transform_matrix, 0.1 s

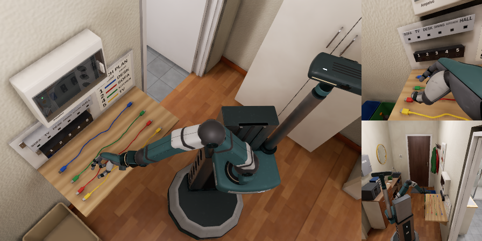R 39 -658 154, 50 -64 -58, -79 -61 0, 19, tips 15 23 124, 16 71 125, 6 43 74. Base. Camera 447 -439 1373, -47 13 -87, 7 99 11
matrix: 0.360 -0.789 0.498 0.039 -0.461 -0.614 -0.641 -0.658 0.811 0.001 -0.585 0.154; gripper: 0.019; thumb: 0.015 0.023 0.124; index: 0.016 0.071 0.125; middle: 0.006 0.043 0.074
base: 0.000 0.000 0.000

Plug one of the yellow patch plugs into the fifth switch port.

matrix: 0.367 -0.781 0.505 0.047 -0.457 -0.624 -0.633 -0.657 0.810 0.001 -0.586 0.150; middle: 0.006 0.044 0.074
